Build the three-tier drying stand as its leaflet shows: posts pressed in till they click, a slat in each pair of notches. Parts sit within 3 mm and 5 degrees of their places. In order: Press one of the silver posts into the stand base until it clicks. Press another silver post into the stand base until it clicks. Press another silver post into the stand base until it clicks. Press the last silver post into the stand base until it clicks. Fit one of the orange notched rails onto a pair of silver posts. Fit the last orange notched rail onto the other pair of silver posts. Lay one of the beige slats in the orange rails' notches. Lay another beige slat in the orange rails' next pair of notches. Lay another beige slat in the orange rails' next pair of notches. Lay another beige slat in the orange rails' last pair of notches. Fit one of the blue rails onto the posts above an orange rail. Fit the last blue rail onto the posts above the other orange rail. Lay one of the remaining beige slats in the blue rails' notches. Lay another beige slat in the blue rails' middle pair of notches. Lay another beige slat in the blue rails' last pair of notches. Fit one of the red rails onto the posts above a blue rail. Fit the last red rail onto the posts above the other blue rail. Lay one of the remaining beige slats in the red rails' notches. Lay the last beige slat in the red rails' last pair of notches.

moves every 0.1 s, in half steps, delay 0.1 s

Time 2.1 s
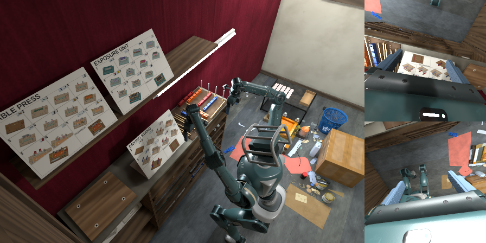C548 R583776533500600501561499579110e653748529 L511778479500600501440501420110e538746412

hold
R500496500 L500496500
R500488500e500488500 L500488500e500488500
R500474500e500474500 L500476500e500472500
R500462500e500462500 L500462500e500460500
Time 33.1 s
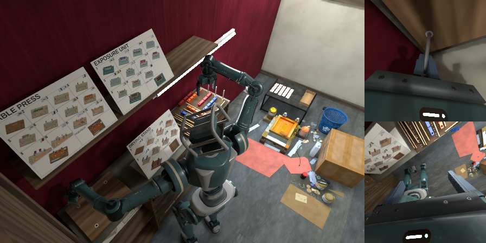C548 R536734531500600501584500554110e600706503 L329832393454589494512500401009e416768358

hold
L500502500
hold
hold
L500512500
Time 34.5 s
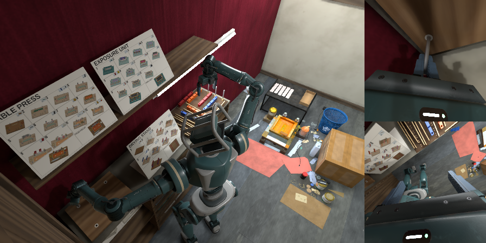C548 R537735531500600501584500554110e601706503 L329835393452588494512500401009e416769358

L500502500
L500494500
hold
hold
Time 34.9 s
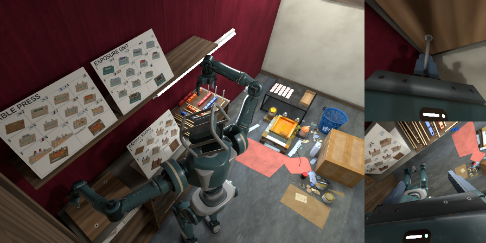C548 R536734531500600501584499554110e600706503 L329835393453588494512500401009e416769357

hold
L500496500502500500519
L500500500
L502504500500500498500
hold
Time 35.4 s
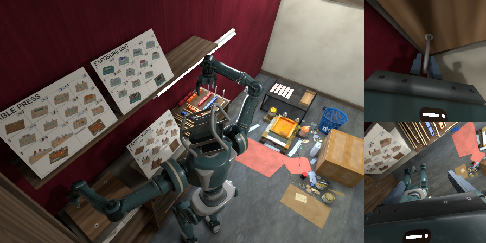C548 R536734531500600501584499554110e600706503 L329835393452588495512500401024e416768357

hold
hold
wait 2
L500484500
L500464500
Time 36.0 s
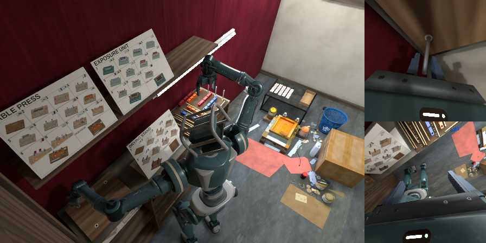C548 R536734531500600501584499554110e600706503 L329836393453588494512500401028e416769357

L500440500
L502422500
L509414502
L520418508
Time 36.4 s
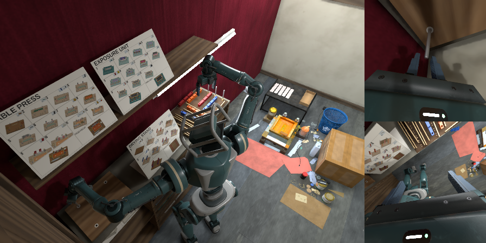C548 R536734531500600501584499554110e600706503 L329824394453588494512500401028e417768356

L553444520505490493500e511506484
Re498504498 L588470532510480488500e516510478
L614492541513474483500
L627502544515472483500
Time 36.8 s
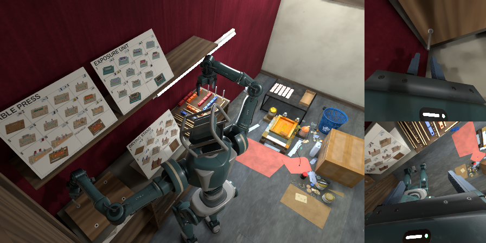C548 R536735531500600501584499554110e600707503 L340812398457590494519503402028e420768352

L633502545513472481500
L634492547511472482500
Re500498500 L632486550509472482500e503506495
L632482550509472482500e498508502
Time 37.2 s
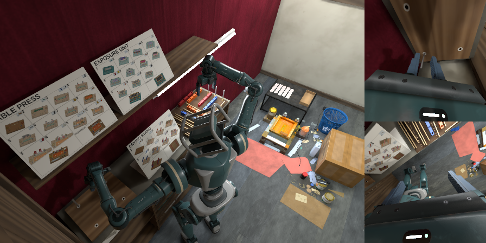C548 R536734530500600501584499554110e600707503 L367810408469595496539509408028e424768347

L632480551509472482500
L629482554508472480500
L623486568508474480500
L616488581507474482500
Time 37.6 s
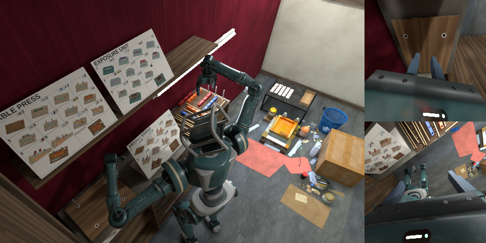C548 R536734530500600501584499554110e600706503 L394806418481598497557509419028e422769349

L608494591505474483500
L600498596503474483500
L586500593503478483500e456480598
L569500582504482487500
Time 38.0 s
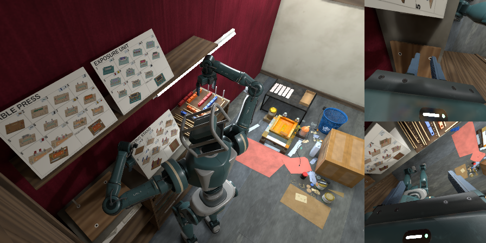C548 R536734531500600501584499554110e600706503 L416804437492600499572505431028e412766365

L548500560502488491500
L534502538503492493500
L516502519
hold
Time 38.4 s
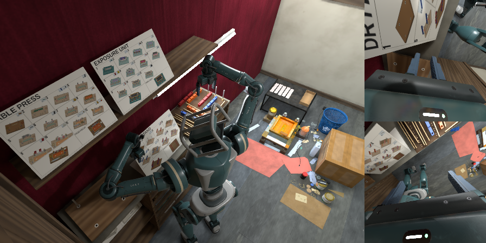C548 R536734531500600501584499554110e600706503 L427804450499600500579501438028e407763379

L500500500500500498500
L500500500
hold
hold
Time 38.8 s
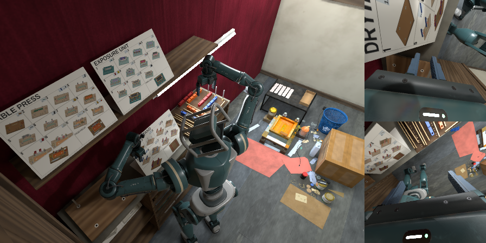C548 R536734531500600501584499554110e600706503 L428804450500600500579500439028e407763380

B500499500
B501496500
B502493500
B504491500
B504489500
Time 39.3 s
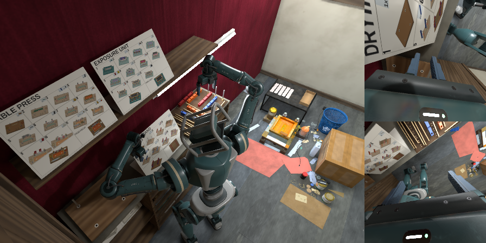C548 R537734531500600501584499554110e601706504 L429804451500600500579500439028e408763381

B505486500
B506483499
B507480499
B507478500
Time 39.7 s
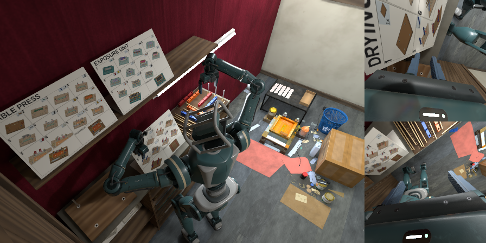C548 R541734536500600501584499554110e605706509 L433804456500600500579500439028e411763386

B508477500
B509475500
B510472499
B510470499
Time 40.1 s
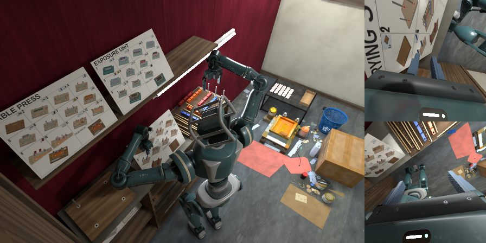C548 R547734544500600501584499554110e611706517 L439804465500600500579500439028e417763394

B511468499
B511467500
B512465500
B513464500
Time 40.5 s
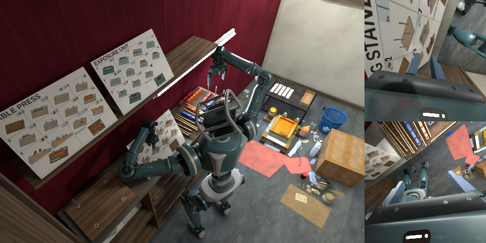C548 R556734556500600501584499554110e620706528 L448804476500600500579500438028e426763406

B513463499
B513461499
B513460499
B514460499
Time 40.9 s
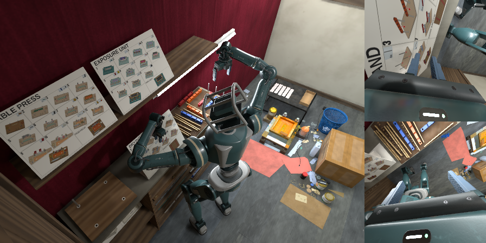C548 R567734569500600501585499553110e631706541 L458804489500600500579500438028e436763419

B514459499
B514459500
B514459500
B515459499
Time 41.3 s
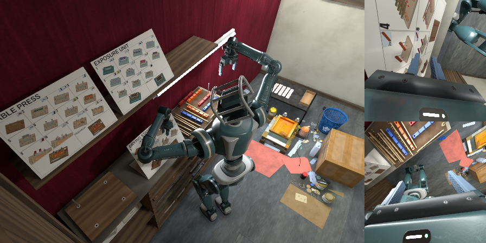C548 R578734583500600501585499553110e642706555 L470804504500600500579500438028e448763434

B515459499
B514459499
B514460499
B514460499
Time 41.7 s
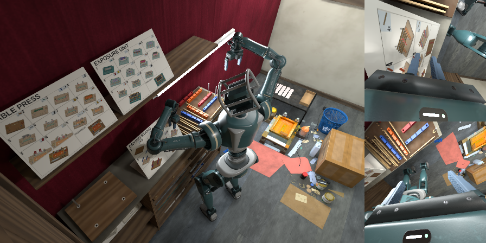C548 R590735598500600501585500553110e654706569 L481804519500600500578500438028e459763448

B514460500
B513461500
B512463499
B512465499
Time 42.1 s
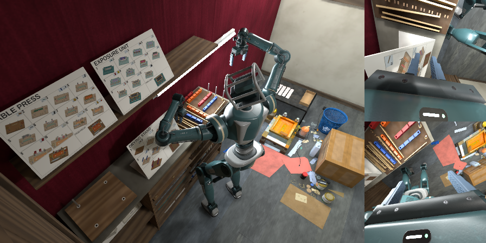C548 R601734612500600501585500553110e665706583 L492804533500600500578500438028e470763463

B512466500
B512468500
B511470499
B510471499
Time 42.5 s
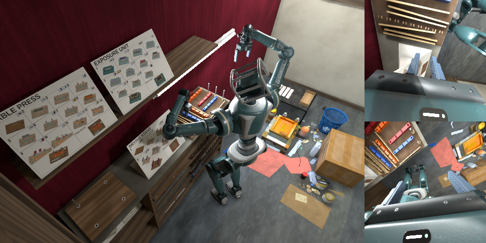C548 R611734624500600501585500553110e675706595 L502804545500600500578500438028e479763475

B509473500
B508475500
B508477499
B507480499
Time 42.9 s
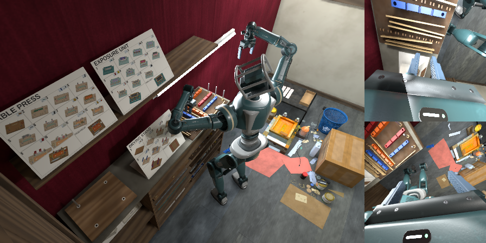C548 R619734633500600501585500553110e682706604 L509804555500600500578500438028e487763484

B506482500
B505485500
B504487500
B504490500
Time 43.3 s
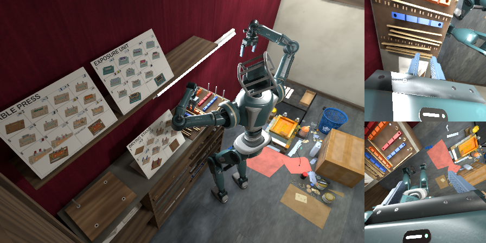C548 R624734640500600501585500553110e688706611 L515804561500600500578500438028e492763491

B503492500
B502495500
hold
hold
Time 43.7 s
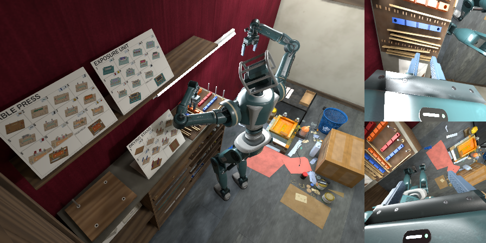C548 R626734643500600501585500553110e690706614 L517804564500600500578500437028e494763494

hold
hold
hold
L513500512
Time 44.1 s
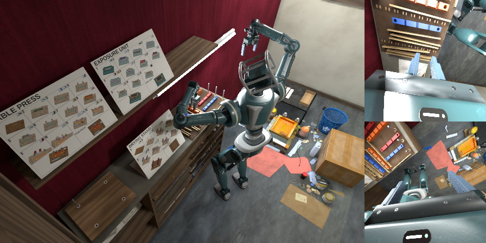C548 R626734642500600501585499553110e690706614 L517804564500600500578500438028e494763494

L526502527
L548504551
L566506572
L584512588
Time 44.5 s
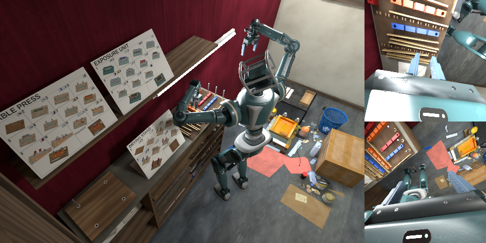C548 R626734642500600501585499553110e690706614 L522805570500600500578500438028e493762502

L594520595e511488639
L599526600e527488646
L597528600502498500500
L597526600
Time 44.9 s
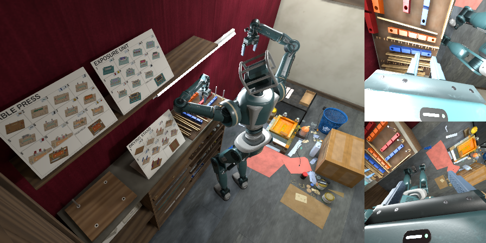C548 R626734642500600501585499553110e690706614 L541808589500600499578500438028e495760531

L597524600
L597520600
L597520602
L597520602
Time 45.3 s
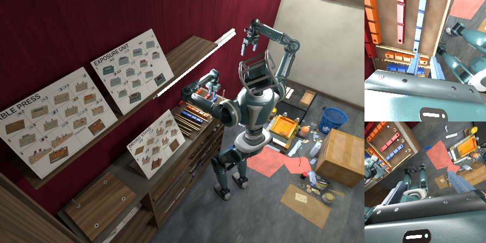C548 R626734642500600501585499553110e690706614 L561813610500600499579499438028e508761558

L595520600
L585518590502498500500
L573516576
L553514556
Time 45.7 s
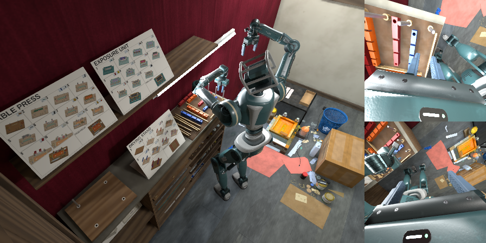C548 R626734643500600501585499553110e690706614 L581817631500600499579499439028e529763577

L530512535
L510506518
L501502506
hold
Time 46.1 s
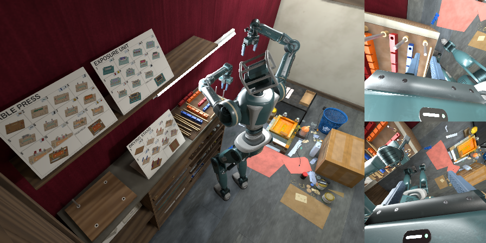C548 R626734642500600501585499553110e690706614 L589820639500600500579500439028e540765583

L498500500500500500500
hold
L500500500
hold
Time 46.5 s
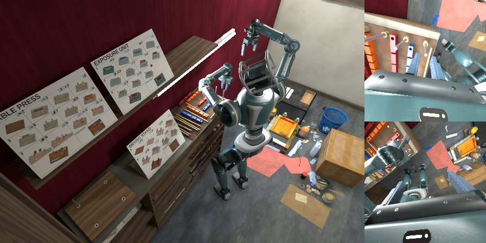C548 R626734642500600501585499553110e690706614 L589820639500600500579500439028e540765583

hold
L500514500
L502528500
L502548500
L502558500502500500500
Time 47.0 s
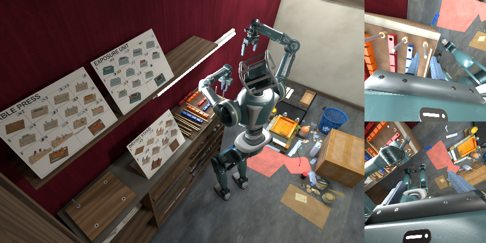C548 R626734642500600501585499553110e690706614 L589824639500600500579500439028e540766583

L500558500
L500546502
L500532502
L500520500
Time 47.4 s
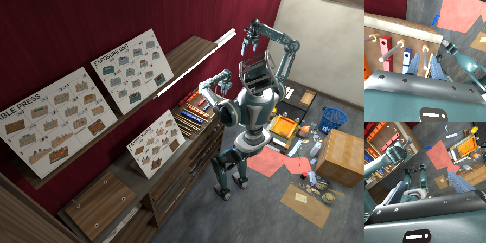C548 R626734642500600501585499553110e690706614 L589835639500600501579500439028e540772583

hold
hold
hold
L500500500500500500472
hold
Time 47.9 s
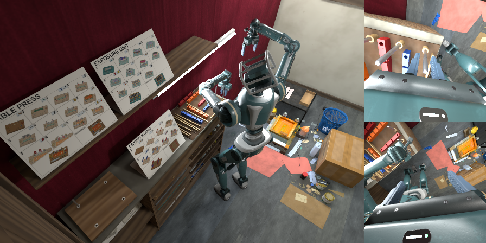C548 R626734642500600501585499553110e690706614 L589837639500600501579500439028e540773583

hold
hold
hold
hold
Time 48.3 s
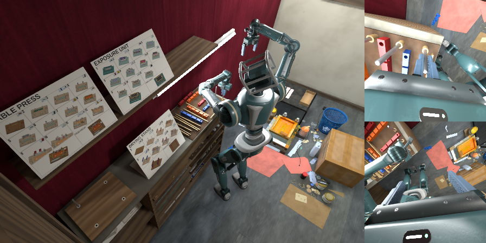C548 R626734642500600501585499553110e690706614 L589837639500600501579500439009e540773583

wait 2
L500486500
L500468500
L500448500
L497440497
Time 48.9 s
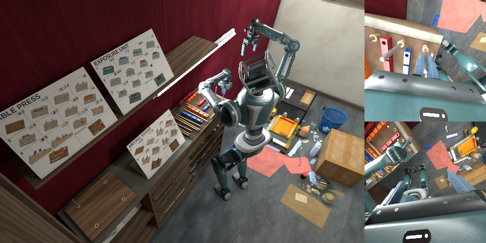C548 R626734643500600501585499553110e690706614 L589832639500600501579500439009e540772583

L485446479
L468460456
L448476429
L436486411
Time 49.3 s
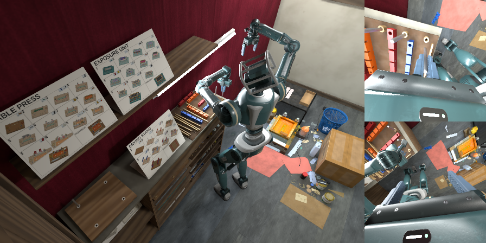C548 R626734643500600501585500553110e690706614 L585822633500600501579500439009e534766580

L430490400
L427488395498500500500
L427486395
L427486397e422486404
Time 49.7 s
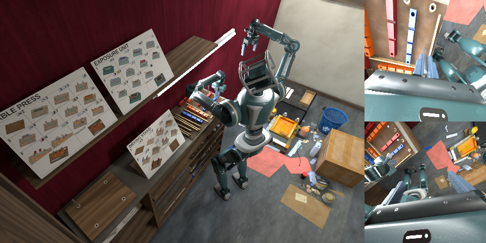C548 R626734643500600501585500553110e690706614 L570820612500600501579501439009e515764566

L436488409
L447490423
L464494446
L476496466
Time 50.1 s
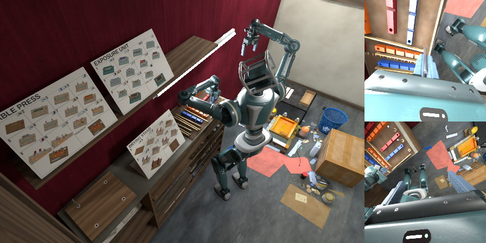C548 R626734642500600501585500553110e690706614 L558817594501600501579500439009e501762547

L488498484
hold
hold
hold
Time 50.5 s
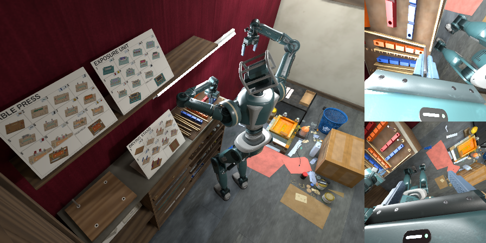C548 R626734642500600501585500553110e690706614 L556817591501600501579500439009e499762542

B500501500
B499503500
B498506500
B496509500
B495512500
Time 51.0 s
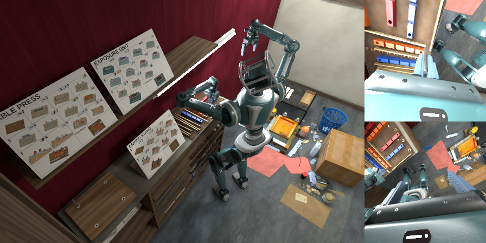C548 R625734642500600501585500553110e689706613 L555817590500600500579500439009e498762541

B495515500
B494518500
B493521501
B491524501
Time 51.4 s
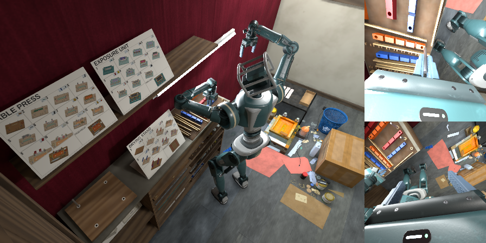C548 R621734637500600501585500553110e685706608 L551817585500600500579500439009e494762536

B490526500
B490528500
B489531500
B488533501
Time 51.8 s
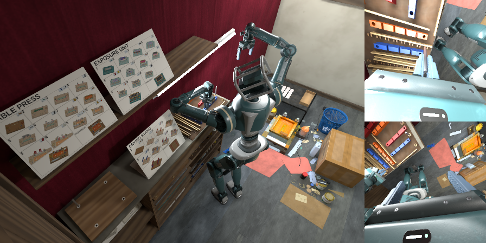C548 R614734627500600501585500553110e678706599 L544817576500600501579500439009e487762527

L498500498 B487534501
B487536501
B487537500
B486538500
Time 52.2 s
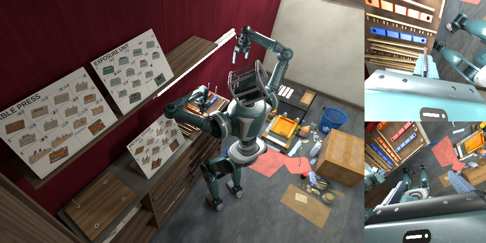C548 R605734615500600501585500553110e668706587 L535817563500600501579500439009e477762514

B486539500
B485540501
B485541501
B485542501
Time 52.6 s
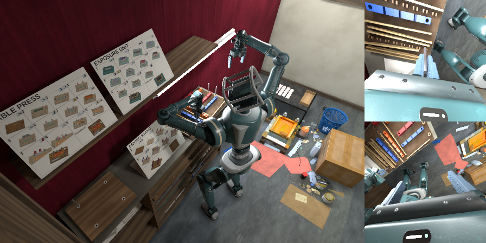C548 R594734601500600501585500553110e658706573 L524817550500600501579500439009e467762500

B486541500
B485541500
B486539501
B486539501
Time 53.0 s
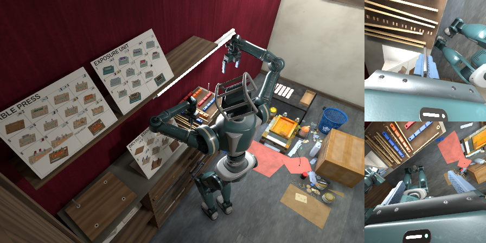C548 R582734587500600501585499553110e646706558 L512817535501600501579500439009e455762486

B486538501
B486537500
B487536500
B488534500
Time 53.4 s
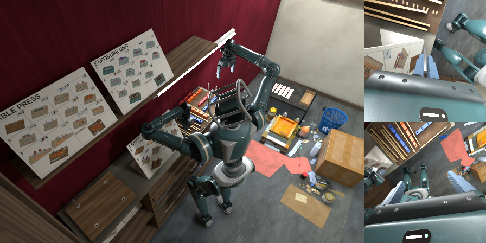C548 R571734573500600501585499553110e636706545 L502817521501600501580500439009e445762472

B489532501
B489529501
B490527500
B491525500
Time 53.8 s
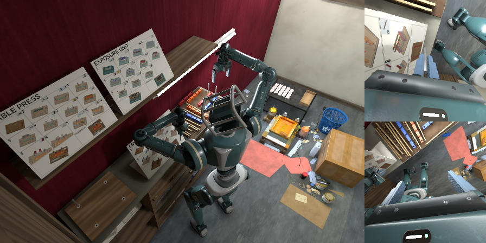C548 R562734561500600501585499553110e627706533 L493817509501600501580500440009e436762460

B492523500
B493520501
B494517500
B495513500
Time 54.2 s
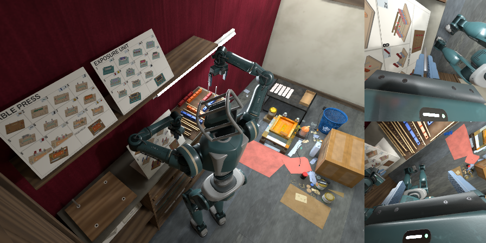C548 R556734553500600501585499553110e620706525 L486817501501600501580500440009e430762452

B496510500
B497508500
B498505500
hold
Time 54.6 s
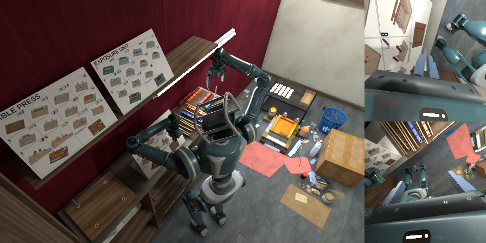C548 R553734549500600501585499553110e617706521 L483817497500600501580500440009e427762448

hold
L491500487
L476500470
L456500446
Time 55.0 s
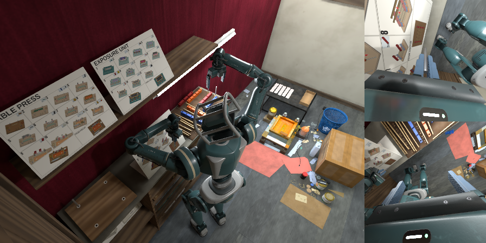C548 R553735549500600501585500553110e617706521 L483817496500600500580500440009e426762446

L442500426
L428500408
L420500396
L415500391
